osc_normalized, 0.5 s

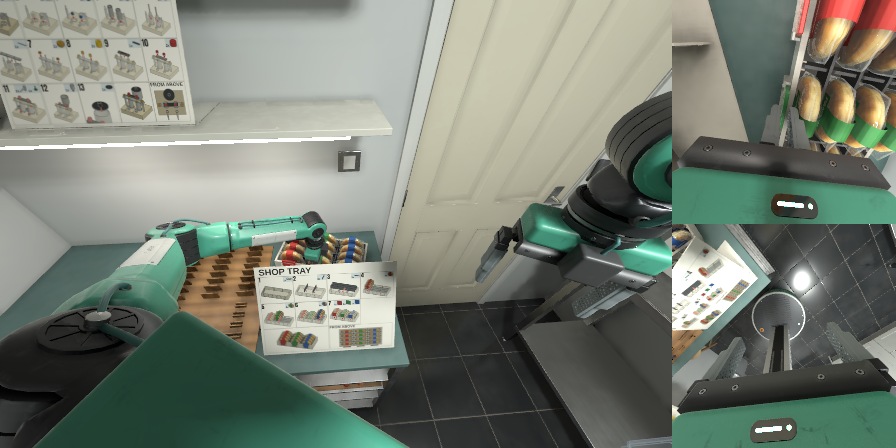R 403 -131 524, 0 0 -100, 0 -100 0, 110. L 582 341 91, 0 0 -100, 97 25 0, 11. Base. Head 26 43. Camera 130 37 809, 65 32 -68, 44 -90 0

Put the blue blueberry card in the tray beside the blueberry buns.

[-0.001, 0.002, 0.000, 0.000, 0.000, 0.000, -1.00, -0.272, 0.290, 0.465, -0.003, 0.004, 0.049, 0.80, 0.000, 0.000, 0.000, 0.000, 0.000]
